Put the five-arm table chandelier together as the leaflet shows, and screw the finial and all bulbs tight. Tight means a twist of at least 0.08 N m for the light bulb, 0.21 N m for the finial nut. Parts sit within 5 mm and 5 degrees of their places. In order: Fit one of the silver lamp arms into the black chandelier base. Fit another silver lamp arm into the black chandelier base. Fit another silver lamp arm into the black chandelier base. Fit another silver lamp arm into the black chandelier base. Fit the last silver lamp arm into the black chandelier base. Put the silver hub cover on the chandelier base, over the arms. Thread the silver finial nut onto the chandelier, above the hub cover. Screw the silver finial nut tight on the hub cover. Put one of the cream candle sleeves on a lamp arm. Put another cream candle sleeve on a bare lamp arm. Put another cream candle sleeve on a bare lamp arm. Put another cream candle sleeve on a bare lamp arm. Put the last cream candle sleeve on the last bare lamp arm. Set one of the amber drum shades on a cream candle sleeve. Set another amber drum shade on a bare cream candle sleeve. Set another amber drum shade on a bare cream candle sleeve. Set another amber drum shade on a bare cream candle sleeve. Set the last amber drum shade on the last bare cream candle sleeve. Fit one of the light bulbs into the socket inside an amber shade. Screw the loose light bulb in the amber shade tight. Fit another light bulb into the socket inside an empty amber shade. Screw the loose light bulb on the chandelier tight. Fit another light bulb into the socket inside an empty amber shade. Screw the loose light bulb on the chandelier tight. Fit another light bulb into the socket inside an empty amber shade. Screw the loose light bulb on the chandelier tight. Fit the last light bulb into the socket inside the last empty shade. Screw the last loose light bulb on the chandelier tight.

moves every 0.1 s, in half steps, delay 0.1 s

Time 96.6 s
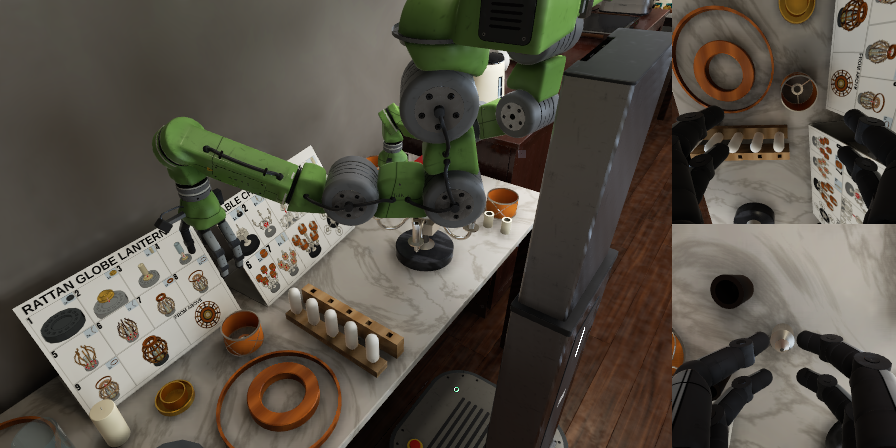C537 R527716586499600500593501463022t518481647i518519647m482519647r482481647e571634525 L420653434500600501428500570100t518558647i518442647m482442647r482558647e494614424

hold
hold
hold
hold
L503498500
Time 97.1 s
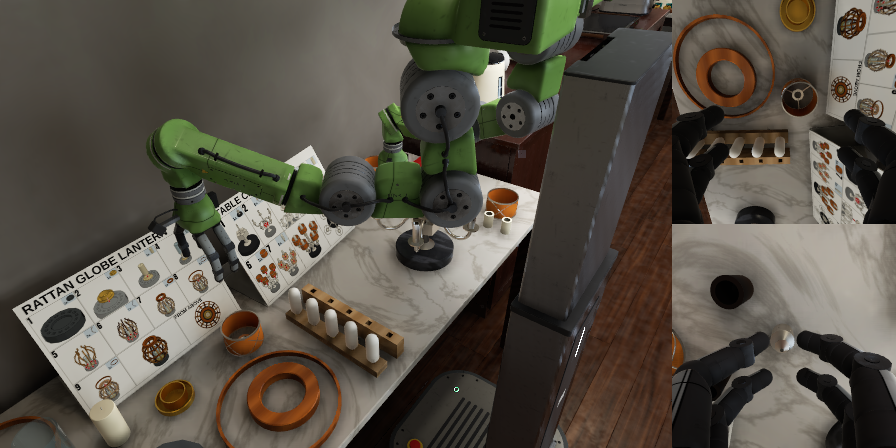C537 R527716586499600500593501463022t518481647i518519647m482519647r482481647e571634525 L419653432499600500428500570100t518558647i518442647m482442647r482558647e492613424

R503500500 L504498502
hold
hold
hold
R499514498
R496532495502500499500
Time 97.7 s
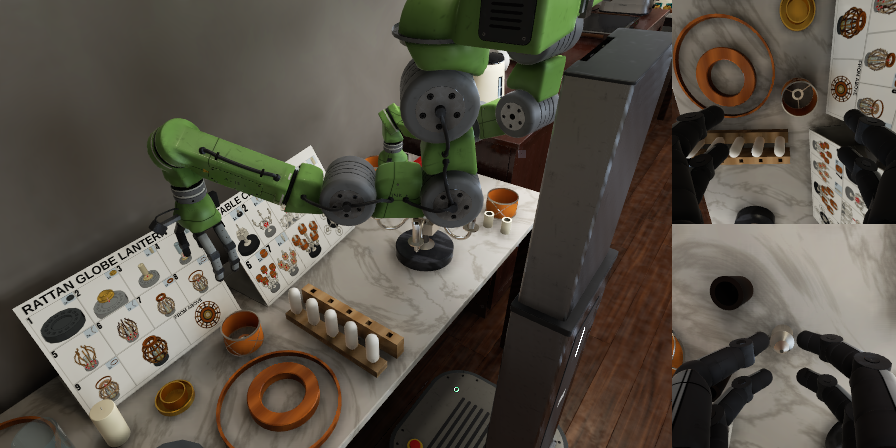C537 R527716587499600500593501463022t518481647i518519647m482519647r482481647e571634525 L419652432499600500428500570100t518558647i518442647m482442647r482558647e492613424

R496546495
R499548498500500500500
R502542499
R503534500
R503518500
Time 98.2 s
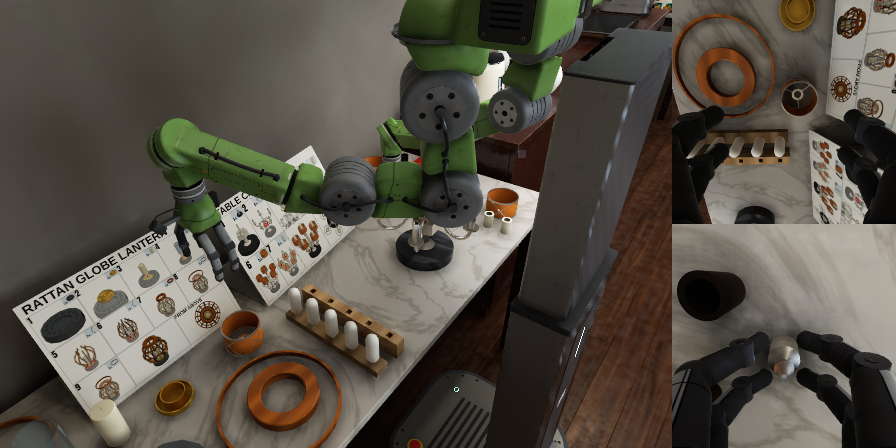C537 R527728586501600500593499463022t518481647i518519647m482519647r482481647e569636528 L419653432499600500428500570100t518558647i518442647m482442647r482558647e492613424

hold
R502498499
Rt500503500i500497500m500497500r500503500
Rt500505500i500495500m500495500r500505500
Rt500505500i500495500m500495500r500505500
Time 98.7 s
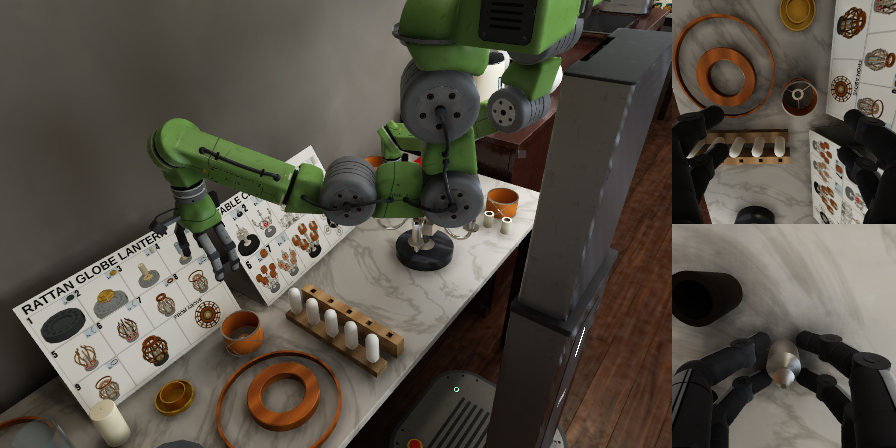C537 R527730586500600500593500463019t518482647i518517647m482517647r482483647e568636529 L419652432499600500428500570100t518558647i518442647m482442647r482558647e492613424

Rt500505500i500495500m500495500r500505500
Rt500505500i500495500m500495500r500505500
Rt500505500i500495500m500495500r500505500
Rt500505500i500495500m500495500r500505500
Rt500505500i500495500m500495500r500505500
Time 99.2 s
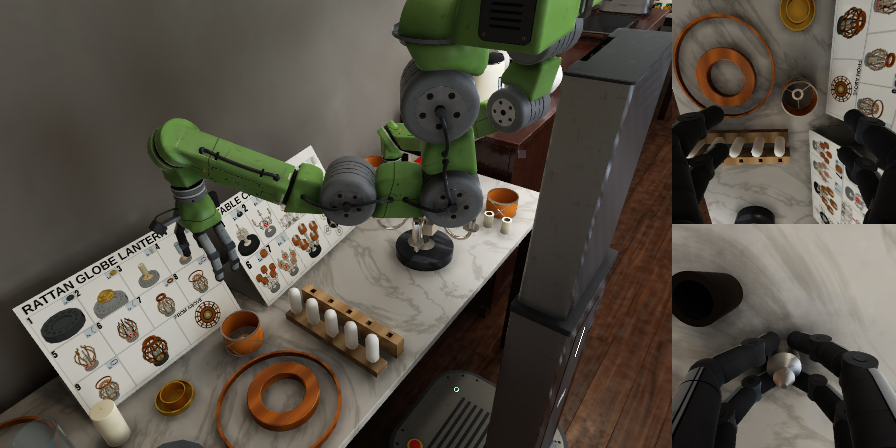C537 R527730586500600500593500463004t518490647i518510647m482510647r482490647e568636529 L419652432499600500428500570100t518558647i518442647m482442647r482558647e492613424

Rt500505500i500499500m500494500r500506500
Rt500505498i500493497m500493497r500507497
R502498499t500510495i500485493m500486493r500514493
Rt500513493i500480490m500481490r500519490
Ri500481491r500517491
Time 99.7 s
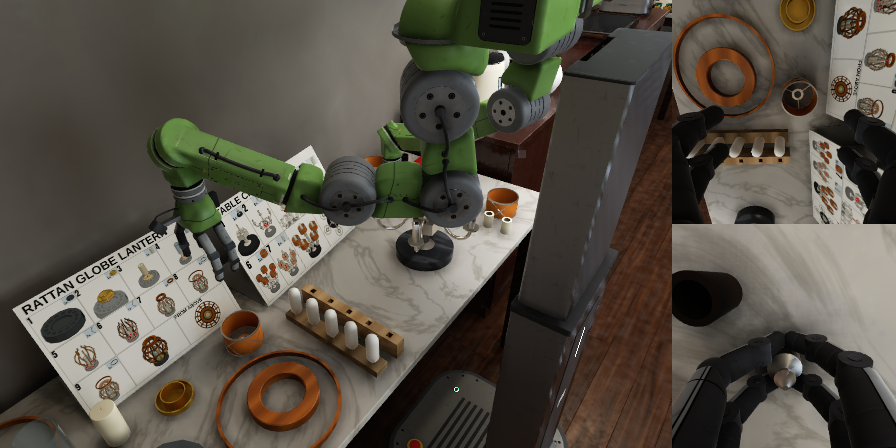C537 R527730586500600500593500463000t519496646i518505646m482505646r482495646e568636529 L419652432499600500428500570100t518558647i518442647m482442647r482558647e492613424

Rt499509496i500485493m500486493r500514493
hold
Rt498505498i500491496m500491496r500510496
hold
R502496499i500493497m500492497r500509496
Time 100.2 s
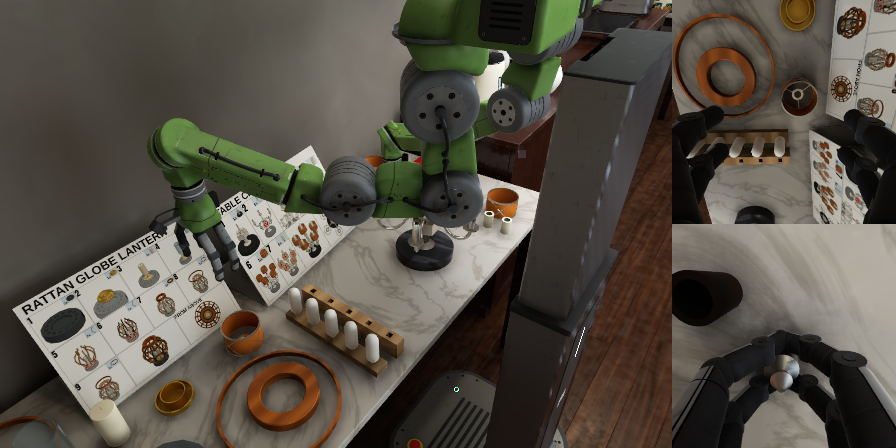C537 R527730586500600500593500463000t520498645i518502645m482502645r482496646e568636529 L419652432499600500428500570100t518558647i518442647m482442647r482558647e492613424

R499480496500498500500
R492462488500492500500
R478452469500478500500t499504498m500493496
R459446448500462500500i500492496m500492496
R442442428500448500500t499505498i500491496m500491496r500510496
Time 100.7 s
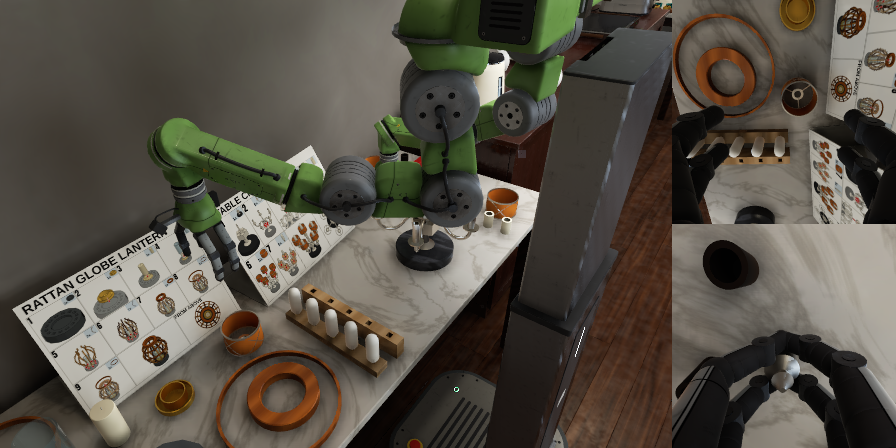C537 R523722582500600500597500474000t520498645i518502646m482502646r482496646e569636525 L419652432499600500428500570100t518558647i518442647m482442647r482558647e492613424

R435440416500438500500t498506497i500490495m500490495r500511495
R433438412499436498500t498505497i500492496m500492496r500509495
R433438412499436498500t498503498i500494497m500494497r500507496
R438438408497434500500t498506497i500490495m500490495r500511494
R445436404497434500500t499508496i500487494m500487493r500515493
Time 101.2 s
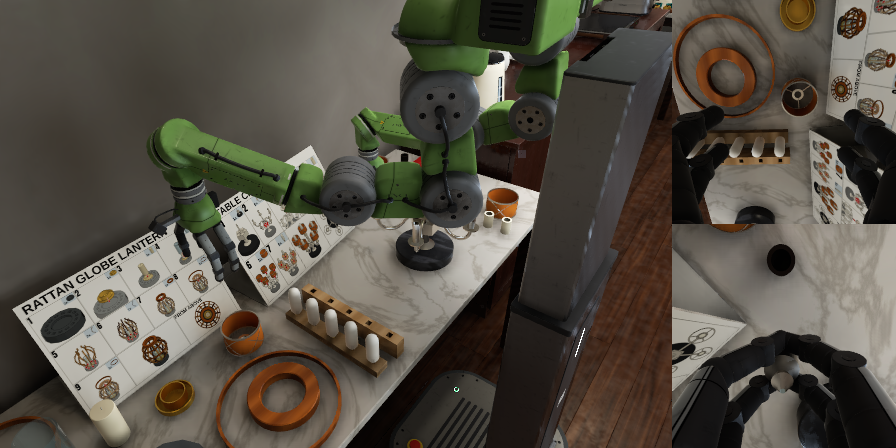C537 R505706559500600501595499530000t520498645i518502645m482502646r482496646e567632514 L419653432500600500428500570100t518558647i518442647m482442647r482558647e492613424

R455436401497434500500
R464436396497432500500t498510495i500486492m500485492r500516492
R473436393497432500500
R480436390497434500500t498504498i500490495m500491496r500511495
R484438388499436498500t498505498i500485493m500490496r500512494
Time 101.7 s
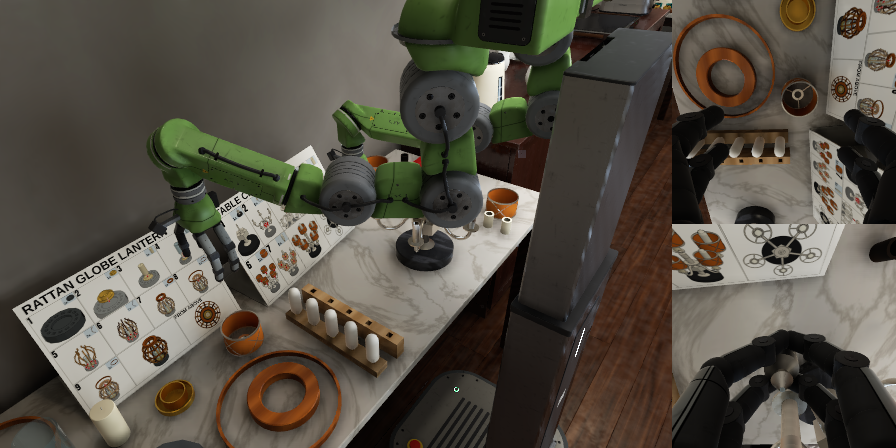C537 R495689532500600501560499580000t520499645i518507648m482502645r482496647e567627505 L419653432500600500428500570100t518558647i518442647m482442647r482558647e492613424

R490440392499438498500m500490495r500513493
R492444400497442500500i500485493m500491496r500512494e500486476
R493450413497448500500t498505498i500486493m500492496r500511495e496498480
R496464435499460498500i500485493m500491496e492498485
R497472454499474498500i500486494m500491496r500510495
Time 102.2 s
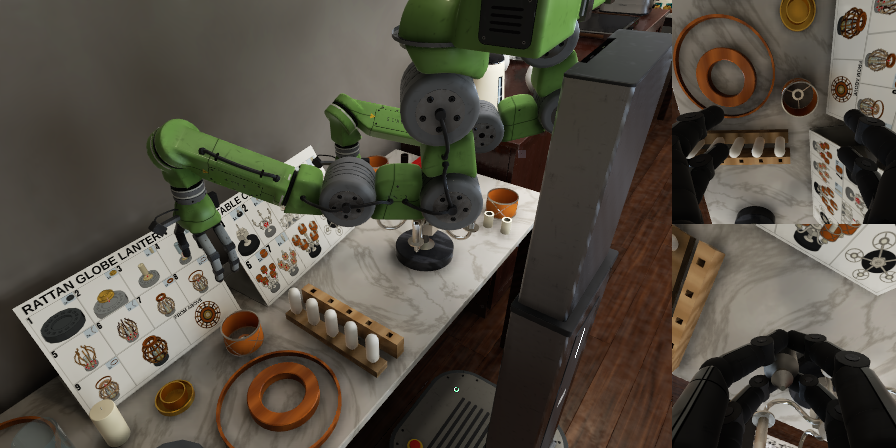C537 R492675506500600501511499599000t520497646i518508648m482503646r482496647e568622497 L419653432499600500428500570100t518558647i518442647m482442647r482558647e492613424

R500484476497486500500i500487494m500492496
Rt498505498r500509496
hold
Ri500486493m500491496r500510495
Rr500509495
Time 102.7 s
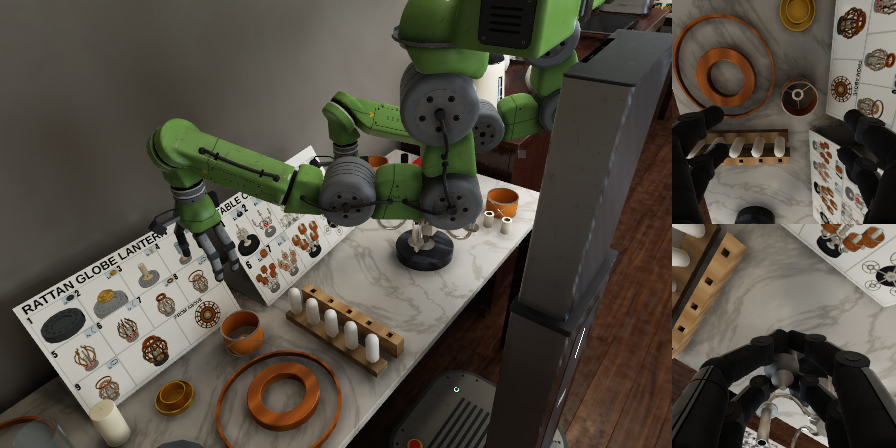C537 R491672501500600500502500600000t520497646i518508648m482503646r482496647e567621496 L419653432499600500428500570100t518558647i518442647m482442647r482558647e492613424

hold
Rr500510495 B499497500
Rt498506497 B495489500
Ri500485493 B490477500
Rm500490495 B486464500
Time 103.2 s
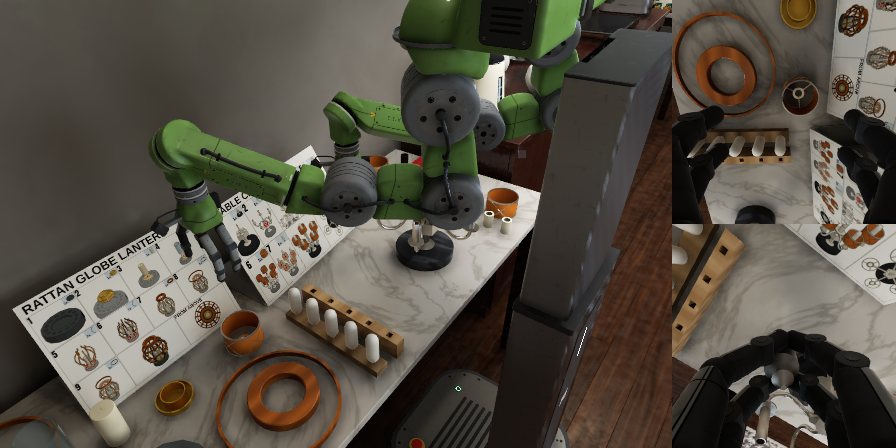C537 R493673502501600500502500600000t520497646i518508648m482503646r482496646e569621496 L420653433500600500428500570100t518558647i518442647m482442647r482558647e494613425

Rm500489495r500511495 B482454500
Rt498507497i500484492 B479447500
B477442500
Rt498506497i500486493m500491495r500510495 B476441500
Rt498505498 B476443500
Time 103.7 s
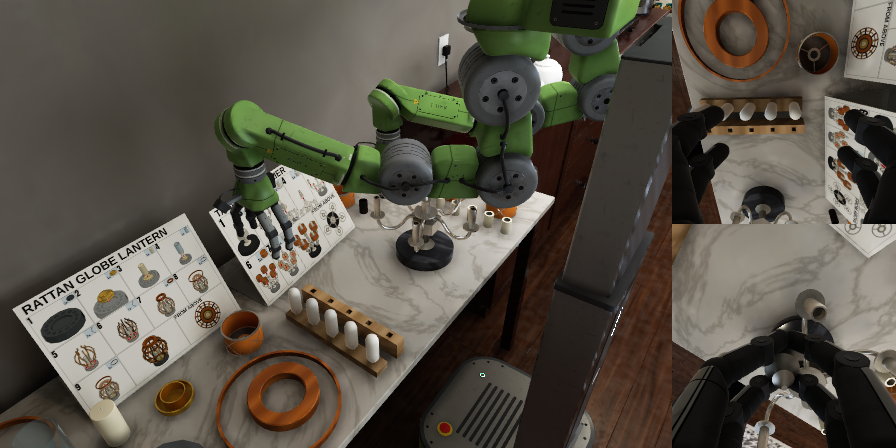C537 R521672516500600500503500600000t520498646i518508648m482503646r482496646e594621509 L448652447499600500428500570100t518558647i518442647m482442647r482558647e518613437

Rm500490495r500510495 B478447500
Rt498511495i500479489m500484492r500516492 B482454500
B486463500
Rt498505498i500486494m500491496r500510496 B490474500
R496500495502500499500t498504498i500488494m500494497r500508496 B494486500
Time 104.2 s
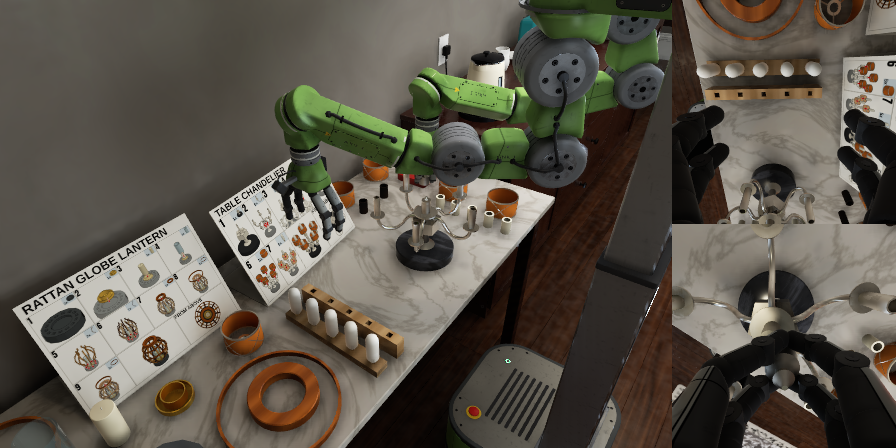C537 R545672528500600500503500600000t520498646i518508648m482502646r482496647e618621521 L472652459499600500428500570100t518558647i518442647m482442647r482558647e543613449

Rt498503499i500489495r500507497 L493504492502500499500
Rr500508496
Rt498505498i500487494m500492497r500509496
Rt498511495i500479489m500484492r500517491
hold
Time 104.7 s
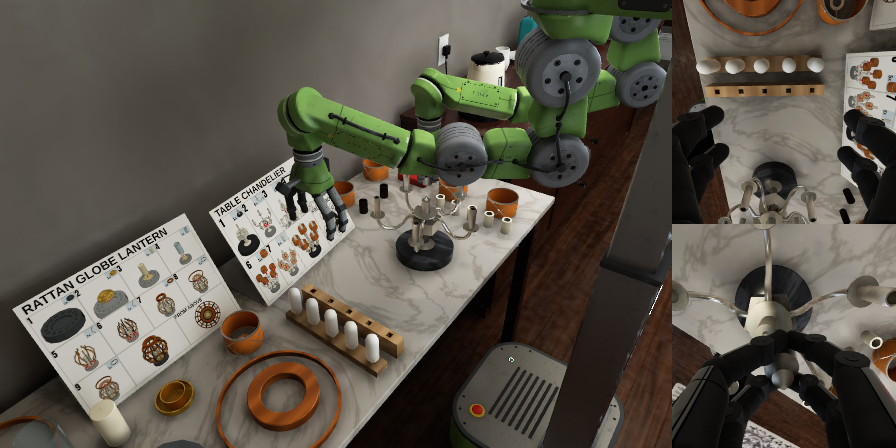C537 R545672528501600501503499600000t520497646i518508648m482503646r482496647e622621523 L472653459500600500428500570100t518558647i518442647m482442647r482558647e547613451

Rt498502499i500490496m500495498r500506497
Rt498511495i500479489m500485492r500517491
hold
Rt498503499i500490496m500495498r500506498 L499500498
Rt498501499i500492496m500498499r500503498
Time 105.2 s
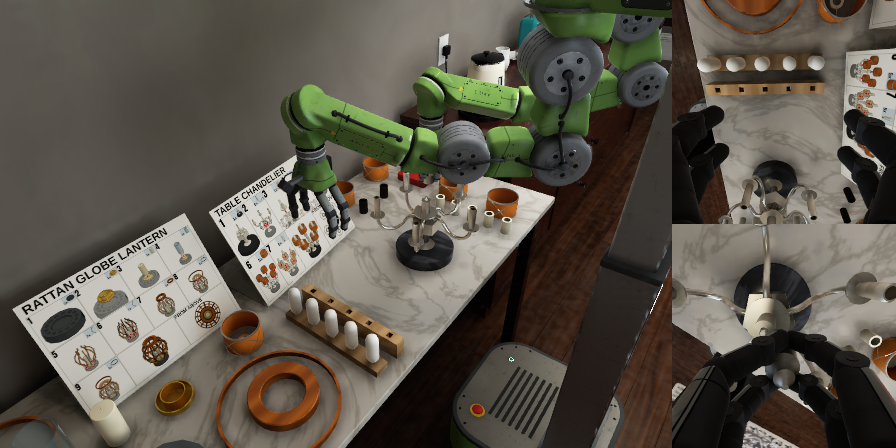C537 R546672529500600500503500600000t520498646i518508648m482503646r482496647e622621523 L474652460500600500428500570100t518558647i518442647m482442647r482558647e547613451

R499504493t498500499i500493497m500499499r500502498
R498512483t498512494i500478489m500484491r500517491
R496516474
R495518473
R496514480r500517491
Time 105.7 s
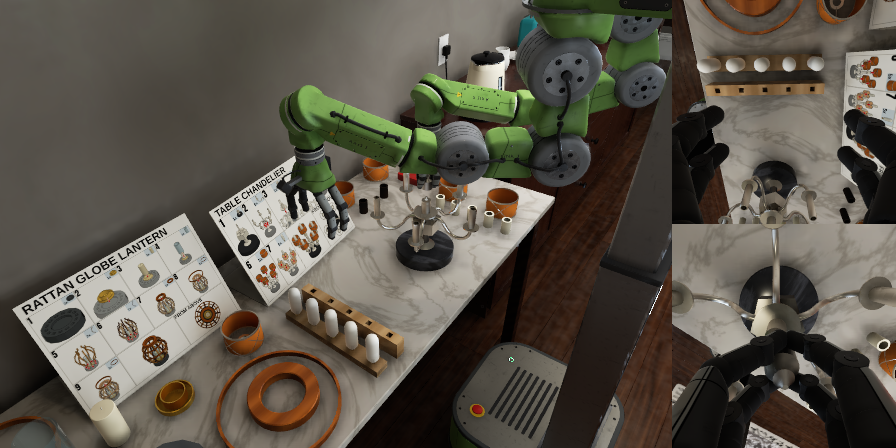C537 R544675524500600501503499600000t520497646i518507648m482503646r482496647e621622522 L473652460500600500428500570100t518558647i518442647m482442647r482558647e547613451

hold
R500498497
hold
hold
R504498502
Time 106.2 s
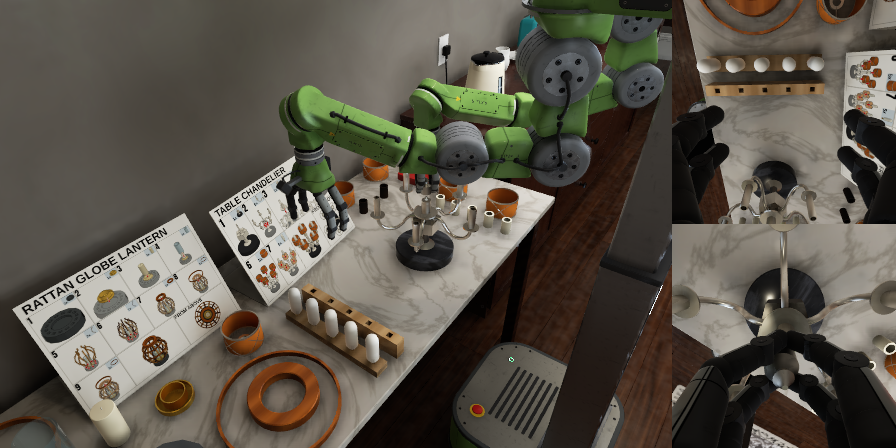C537 R543677522500600500503500600000t520497646i518507648m482502645r482496647e620623521 L473653460500600500428500570100t518558647i518442647m482442647r482558647e547613451

R504498502
R505498503
hold
hold
hold
R503502500502500493500
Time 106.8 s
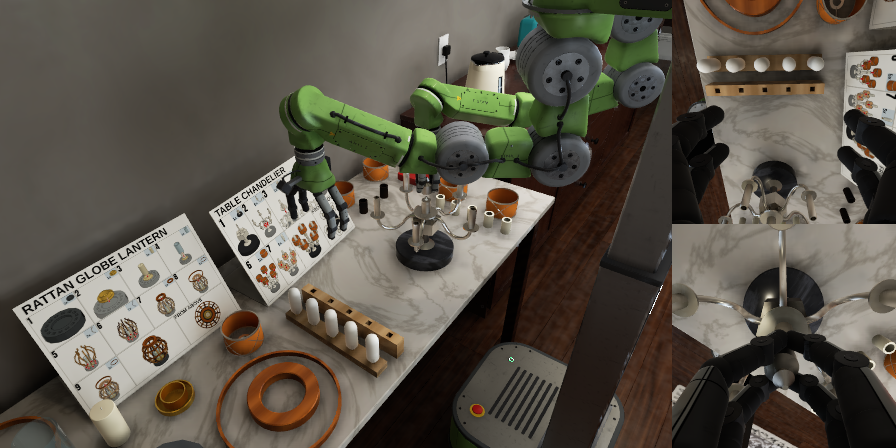C537 R544676523500600500502500600000t520497646i518507648m482503645r482496647e621623521 L473652460500600500428500570100t518558647i518442647m482442647r482558647e547613451

R502506499501500486500
R500512500501500489500
R500516500
R503520500
R504516499
